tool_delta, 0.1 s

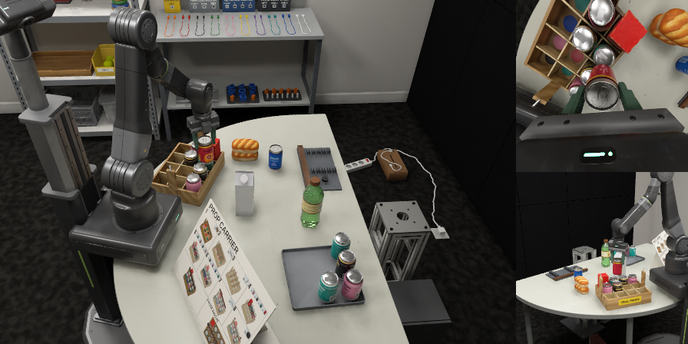R -186 975 1298, 1 100 0, 89 -1 46, 57. Base. Camera 1184, 1 65 76, 100 -2 0

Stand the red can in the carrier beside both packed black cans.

R522449499501500499490 B500500500
